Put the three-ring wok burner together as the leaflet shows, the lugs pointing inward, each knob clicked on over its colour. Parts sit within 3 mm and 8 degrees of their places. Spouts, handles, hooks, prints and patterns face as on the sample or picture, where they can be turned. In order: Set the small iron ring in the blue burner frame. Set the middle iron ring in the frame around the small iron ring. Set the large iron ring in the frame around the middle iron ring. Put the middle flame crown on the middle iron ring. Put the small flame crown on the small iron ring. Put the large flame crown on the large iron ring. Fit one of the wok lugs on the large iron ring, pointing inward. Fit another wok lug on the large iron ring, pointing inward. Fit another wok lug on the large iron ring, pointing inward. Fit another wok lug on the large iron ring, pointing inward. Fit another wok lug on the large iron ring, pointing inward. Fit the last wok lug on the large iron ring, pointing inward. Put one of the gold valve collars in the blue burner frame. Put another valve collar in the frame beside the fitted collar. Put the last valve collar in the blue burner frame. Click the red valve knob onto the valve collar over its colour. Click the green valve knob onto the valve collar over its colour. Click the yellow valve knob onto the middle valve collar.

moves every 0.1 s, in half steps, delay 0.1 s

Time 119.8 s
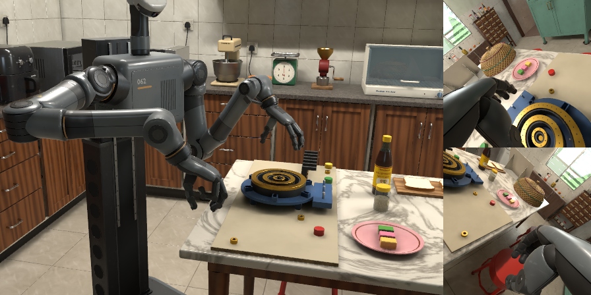C516 R489616516498600500600502506030t517523623i526570625m506570624r487540566e379568533 L554612640498600494417501555096t517520618i530387620m506386621r481386617e482630682

R500540500e500540500 L500540500e500540500
R500540500e500540500 L500540500e500540500
R499538502e500540500 L500538500e502540501
R499538502e500540500 L499538502e502540501
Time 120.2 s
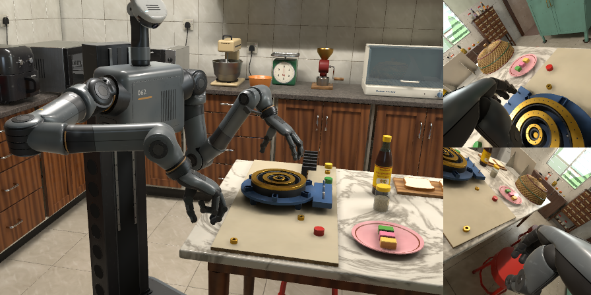C516 R489625516498600500600502506030t517523623i526570625m506570624r487540566e379577533 L554621640498600494417501555096t517520618i530387620m506386621r481386617e482638682

R500538500e500540500 L499538502e502540499
R500540500e500540500 L500540500e501542498
R500538500e500540500 L500538500e505542497
R500528500e500536500 L500528500e512540493
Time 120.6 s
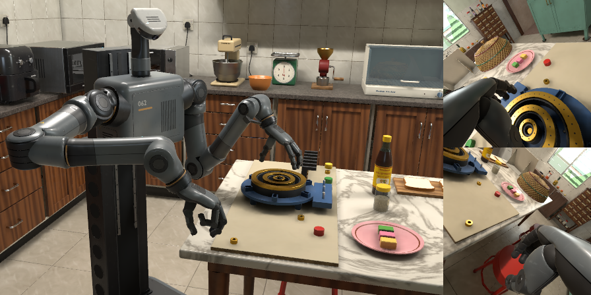C516 R489634516498600500600502506030t517523623i526570625m506570624r487540566e379585533 L554630640497600494417501555096t517520618i530387620m506386621r481386617e482647682

R500512500 L500512500e510522494
Le504506499
hold
hold
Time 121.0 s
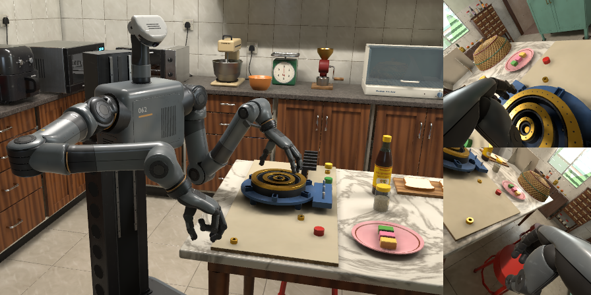C516 R489636516498600500600502506030t517523623i526570625m506570624r487540566e379590533 L554632640498600494417501555096t517520618i530387620m506386621r481386617e484653681

L500502500
hold
Lm500503501
Lt500498501i500503502m500519500r501514503
Lt500496502i499505503m500554487r504542498
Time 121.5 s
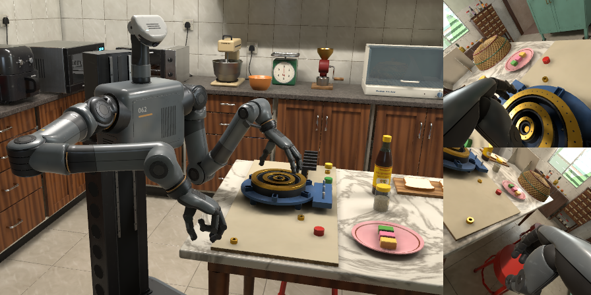C516 R489636516498600500600502506030t517523623i526570625m506570624r487540566e379590533 L554632640498600494417501555096t517520618i530387620m506388621r481386617e484653681

Lt500493504i499507504m500563464r505566473
Lm500547457r504557449
Lt500496502m500519468r502531454
hold
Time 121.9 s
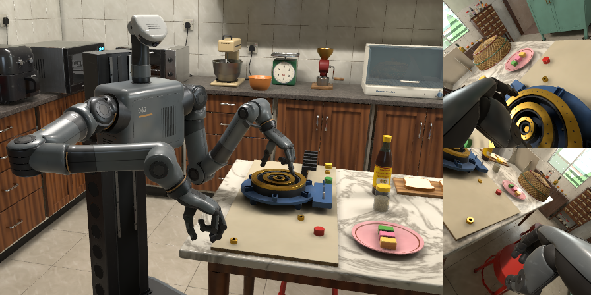C516 R489636516498600500600502506030t517523623i526570625m506570624r487540566e379590533 L554633640497600494417501555073t517514622i529394623m506454584r487457582e484653681

Lm500501495r500500492
Lr500500497
Le492498481
Le484496459
